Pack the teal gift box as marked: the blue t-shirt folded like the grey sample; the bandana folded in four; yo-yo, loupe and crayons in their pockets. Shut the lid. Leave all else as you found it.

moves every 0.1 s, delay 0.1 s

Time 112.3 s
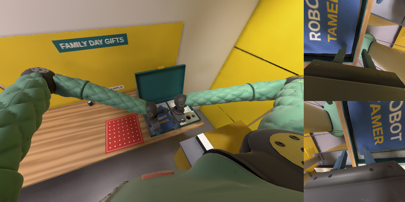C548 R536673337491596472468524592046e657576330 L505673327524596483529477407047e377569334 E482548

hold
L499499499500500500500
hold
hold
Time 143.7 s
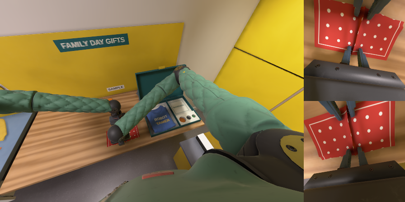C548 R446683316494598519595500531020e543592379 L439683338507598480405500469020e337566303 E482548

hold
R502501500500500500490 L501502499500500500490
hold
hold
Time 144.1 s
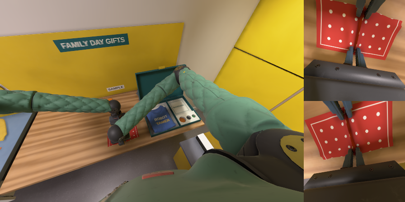C548 R446683316494598519595500531010e543592379 L439683338507598480405500469010e337566303 E482548

R501501499
R501501499501500500495 L501502499500499501495
R501501499501500500495 L501502499500499501495
L501502499500500500500
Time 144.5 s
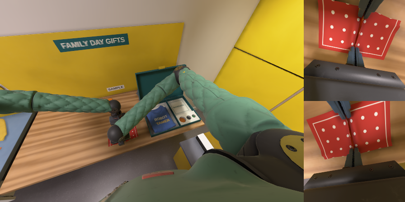C548 R446683316494598520595500531003e543592379 L439683338506598480405500468002e337566303 E482548

hold
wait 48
R502499500 L501499499
R502496500 L501496499
R501491499 L501491499
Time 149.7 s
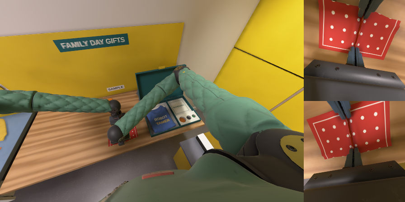C548 R446682316494598520595500531003e543592379 L439682338507598480405500469002e337566303 E482548

R501486499 L501486499
R501482499e502489503 L501482498
R501480499e503487504 L501480498
R501480499e503487504 L501480499
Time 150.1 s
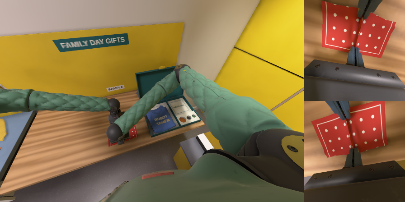C548 R447678315494598520595500531003e543589379 L439678338507598480405500468002e336563301 E482548

R501481500e504488504 L501481500
R502479500500499500500e504488503 L502479500500499500500
R503477501500497500500e506484504 L502477501500498500500
R504475502500496500500e507481504 L501474501500497500500
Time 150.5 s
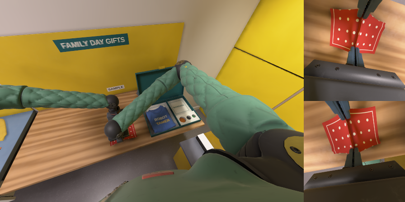C548 R447669315494598520595500531003e544584381 L439670338507598481405500468002e334558300 E482548

R504473503500496500500e510479505 L501472502500496500500
R505472503500496500500e512479505 L502472502499495501500
R505473504500496500500e512480504 L502473502499495501500
R506475505500496500500e513482503 L502474503500496500500
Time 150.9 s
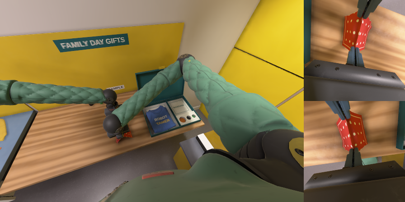C548 R448659317492598519593500537003e547575383 L439659339508598481407500463002e333552298 E482548

R505478504500496500500e513484503 L501478502500496500500
R504483502500496500500e510487502 L501484501500496500500
R503489501500497500500e508492501 L501488501500497500500
R502494500500498500500e505496500
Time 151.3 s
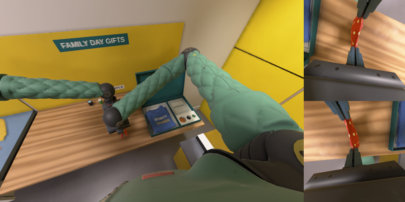C548 R450649319491598519590500543003e550567384 L439649340509598481410500457002e331547297 E482548

L502498500
hold
hold
hold
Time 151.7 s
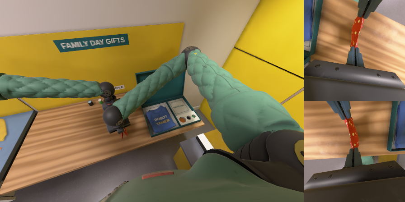C548 R450649319491598518590500544003e551567384 L439649340509598481410500456002e331547297 E482548

hold
hold
hold
hold
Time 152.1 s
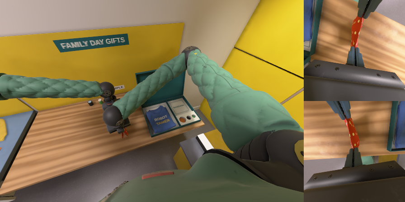C548 R450649319491598518590500544003e551567384 L439649340509598481410500456002e331547296 E482548

hold
hold
hold
hold
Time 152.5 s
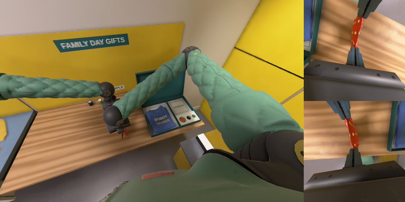C548 R450649319491598518590500544003e551567384 L439649340509598481410500456002e331547296 E482548

hold
hold
hold
hold
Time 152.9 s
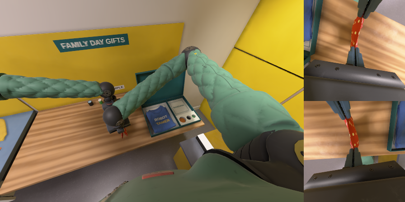C548 R450649319491598518590500544003e551567384 L439649340509598481410500456002e331547296 E482548

hold
hold
hold
hold
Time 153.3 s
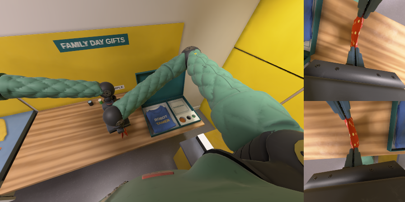C548 R450649319491598518590500544003e551567384 L439649340509598481410500456002e331547296 E482548

hold
hold
hold
hold
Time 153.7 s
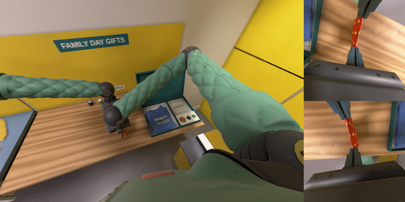C548 R450649319491598518590500544003e551567384 L439649340509598481410500456002e331547296 E482548

R504498501500497500500 L503497500500496500500
R507496503500493500500 L505495501501493500500
R512493506500490500500 L507493502501490500500
R516490508501489500500 L510491503500489500500
